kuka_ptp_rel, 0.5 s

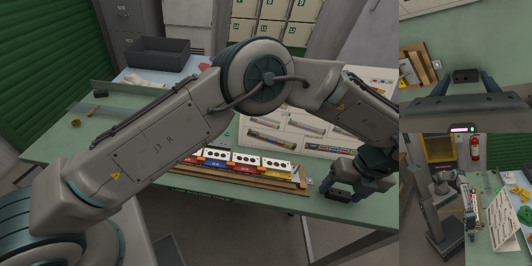R joints 88 59 -32 66 31 64 -75, -98 -632 24, 1 0 -100, -71 -70 -1, 74. Torso joints 497. Base. Camera -132 -162 509, 62 -35 -71, -48 -88 1

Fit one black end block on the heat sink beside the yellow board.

PTP_REL {A1 0.13, A2 -0.09, A3 0.37, A4 0.55, A5 0.21, A6 -0.86, A7 -0.77}
GRIP(46.3)
